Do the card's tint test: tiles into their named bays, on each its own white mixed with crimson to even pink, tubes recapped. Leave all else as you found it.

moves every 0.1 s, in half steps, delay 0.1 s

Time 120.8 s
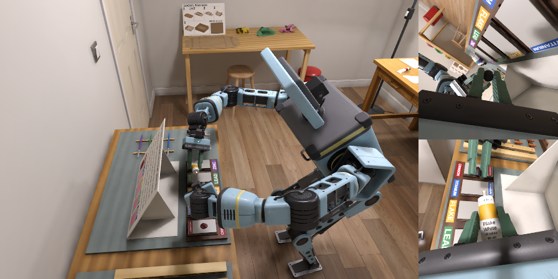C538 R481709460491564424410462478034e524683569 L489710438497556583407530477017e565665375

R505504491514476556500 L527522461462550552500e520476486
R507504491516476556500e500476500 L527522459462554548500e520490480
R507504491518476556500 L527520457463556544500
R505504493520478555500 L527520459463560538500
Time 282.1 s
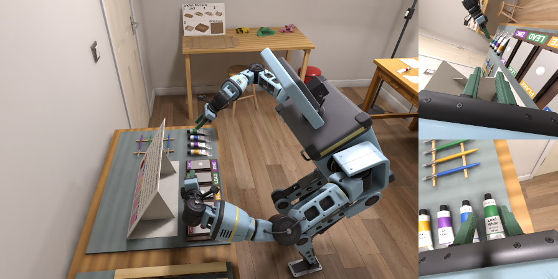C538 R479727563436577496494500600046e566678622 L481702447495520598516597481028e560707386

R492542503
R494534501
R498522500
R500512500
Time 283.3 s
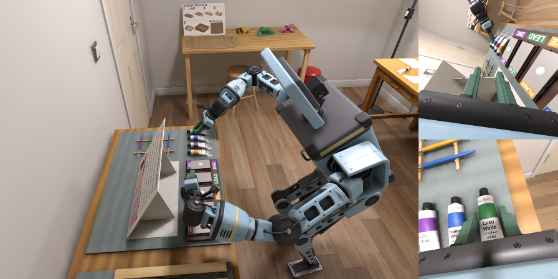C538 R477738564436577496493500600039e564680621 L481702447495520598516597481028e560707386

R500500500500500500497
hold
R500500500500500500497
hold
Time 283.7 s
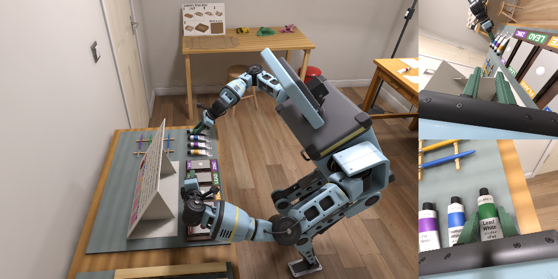C538 R477738564436577496493500600034e564680621 L481702447495520598516597481028e560707386

hold
R500500500500500500497
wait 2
R500482502
R500462500
R501444488500494500500
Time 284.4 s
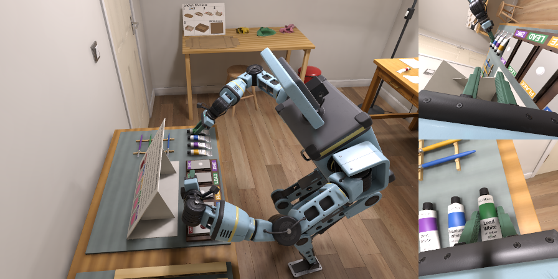C538 R477737564436577496493500600033e564680622 L481702447495520598516597481028e560707386

R501438472500488502500
R499448436498474504500e485480488
R499466401497458506500e468480478
R499476383497448506500e459482471
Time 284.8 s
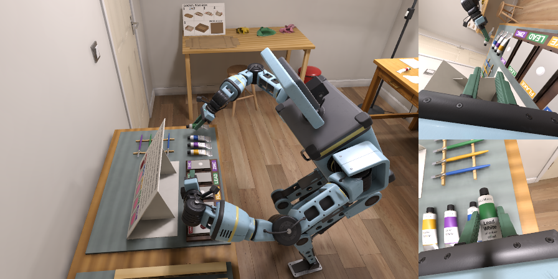C538 R477725557436576489483500599033e563677621 L481702447494520598516597481028e560707386

R500480379497446506500e455480467
R502478377495446507500e452478460
R504480376495446506500
R504480378495446506500
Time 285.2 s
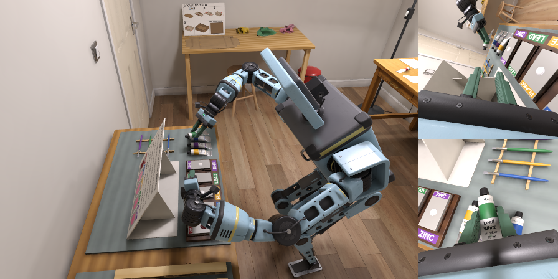C538 R477720531442572462446500584033e554672614 L481702447495520598516597481028e560707386

R504480378495446506500
R506480380494446503500
R508480378494446503500
R508480380492446503500
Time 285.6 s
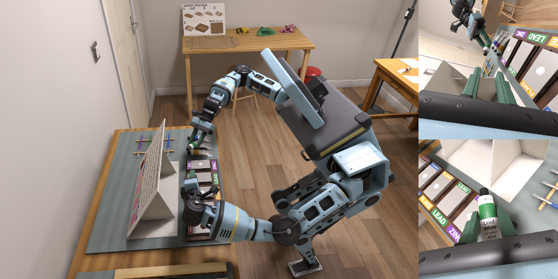C538 R478715504460569440417501556033e542671602 L481702447495520598516597481028e560707386

R507480384492446503500e445522417
R507478382492446503500 L500500502
R509478388494448503500 L502502504
R508484410494458503500 L501502506498498500500
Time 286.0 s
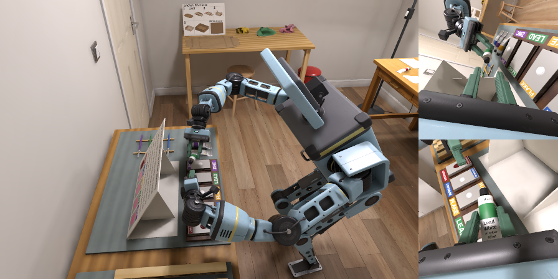C538 R479711477487565425402501518033e529676583 L481702447495520598516597481028e560708386

R505488436494470501500 L502502504
R502492468496484502500
L500500502
L500500502
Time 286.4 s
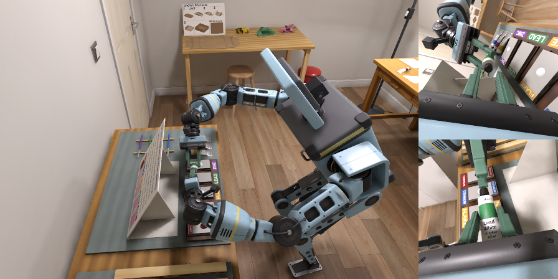C538 R480708462505562421400500494033e524680568 L481703448494521598516597480028e560708386

hold
R500500500 L500500502
L499502510
R500500500 L500504520
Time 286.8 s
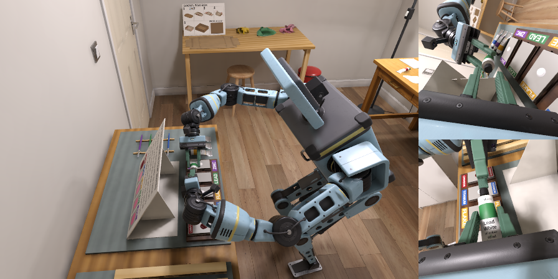C538 R480708463505561421400500494033e524680568 L481703448494521598516597481028e560708386

L501506528
L499506530502500502500
L499504524
L498502514500500500500
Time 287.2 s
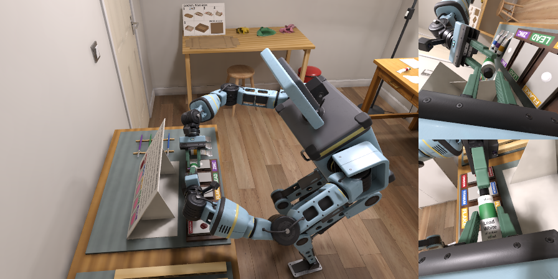C538 R480708462505561421400500494033e524680568 L481704454494520598516597481028e559709388

hold
hold
L500500500500500500497
hold
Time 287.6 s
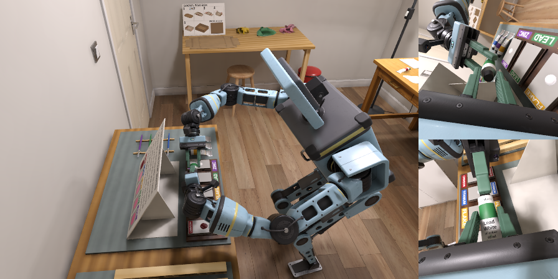C538 R480708462505561421400500494033e524680568 L481704456494520598516597481028e559710389

L500500500500500500497
hold
L500498500500500500497
hold
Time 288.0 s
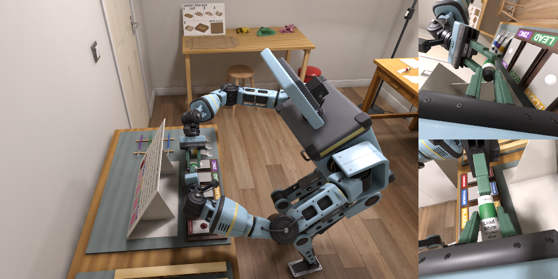C538 R480708463505561421400500494033e524680568 L481704456494520598516597481022e559710389

L500500500500500500497
hold
L500500500500500500497
hold
hold
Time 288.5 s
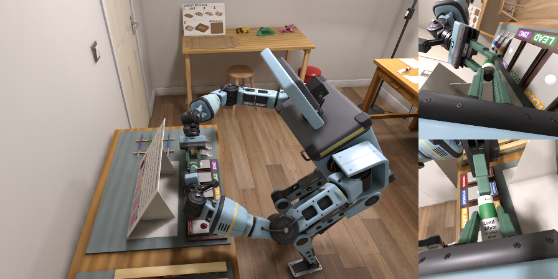C538 R480708463505562421400500494033e524680568 L481704456494520598516597481017e559710389

L500500500500500500497
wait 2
L500500500503490454500
L500500500507480406500
L502498500509476388500
L502498500509474386497e502484484
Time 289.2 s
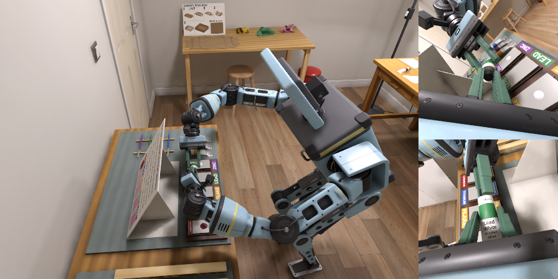C538 R480708463505561421400500494033e524680568 L481704456494520598558581487016e559709388

L502500502507476386500
L500500500507476386500
L500500500509476384497
L500498500509474386500
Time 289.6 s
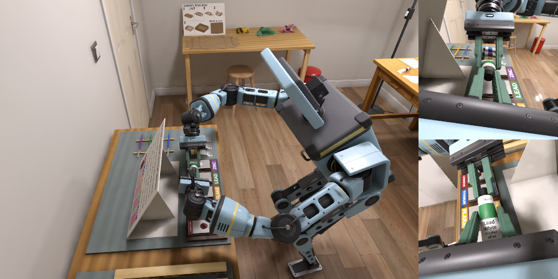C538 R480708463505561421400500494033e524680568 L481704456494521598599509505016e559705385

L500498500507474386500
L500500500507476386500e499476490
L498500500509476386500
L498500500509474386500
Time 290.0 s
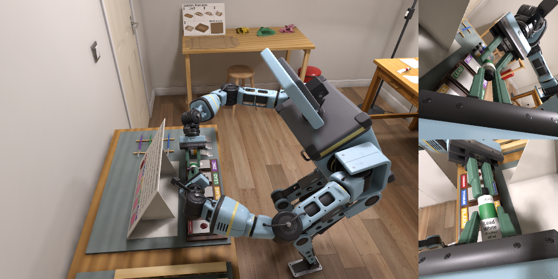C538 R480708463504561421400500494033e524680568 L481704456494521598570431519016e559701383

L498500500507474384500
L500500500507476386500
L500500500507476386500
L498500500507476386500e500472496
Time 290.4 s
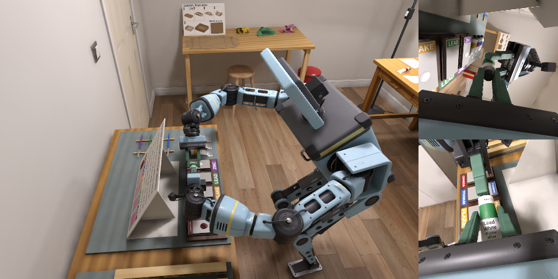C538 R480708463504562421400500494033e524680568 L481704456494520598489403520016e559697382

L498500500507474386500
L498500500507474386500
L500502498507476386500
L500502500507476386500
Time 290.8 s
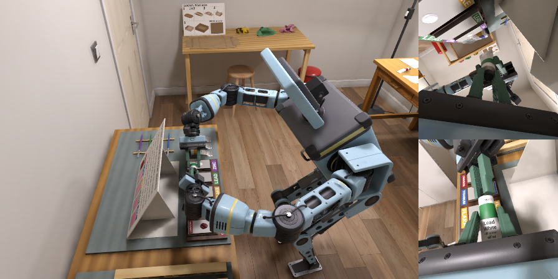C538 R480708463504562421400500494033e524680568 L481704455494520598417445506016e559692381

L500500500507476388500
L500500500507476386500
L500500500507476386500
L500502500505476386500e500468502
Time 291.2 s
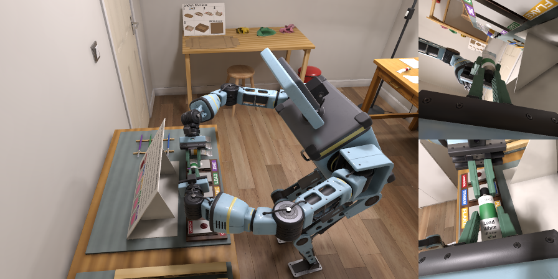C538 R480708462505562421400500494033e524680568 L481704455494520598404527489016e559687381

L500502500505476386500
L500500500506478394500
L502500500504486434500
L502500500501494476507
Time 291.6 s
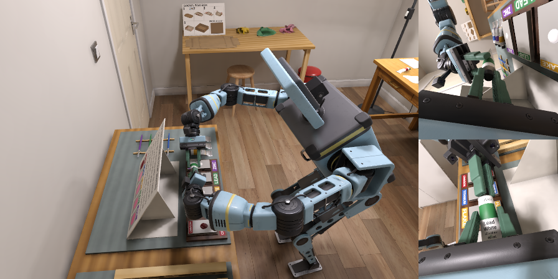C538 R480708462505561421400500494033e524680568 L481704455494520598457588479016e558681382

hold
L500500500
hold
hold
hold
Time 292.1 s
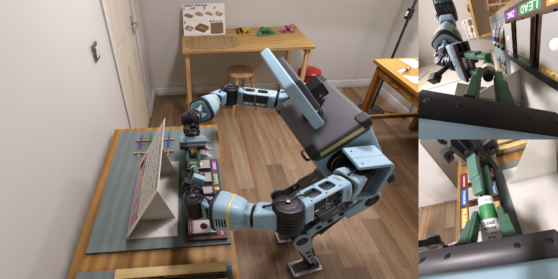C538 R480708463505561421400500494033e524680568 L481704455493520598459589479023e558681381

L500500500497510548500
L500500500495522596500
L500500500493524614500
L500500500493524616500
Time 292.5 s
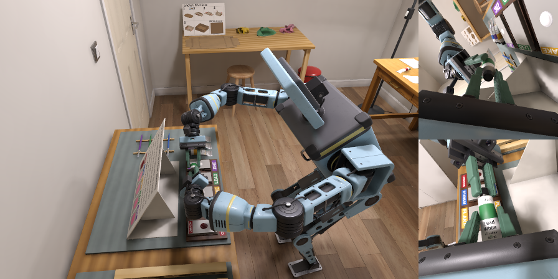C538 R480708463505561421400500494033e524680568 L481704455494520598422561483023e559684381

L500500500493524616500
L500500500493524614500e504518498
L500500500493524614500
L500500500493524616500
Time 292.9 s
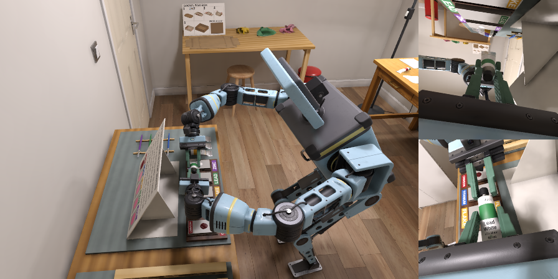C538 R480708463505561421400500494033e524680568 L481704455494520598402479498023e559689381

L500500500493524616500
L500500500493524614500
L500500500493524616500
L500500500493524616500
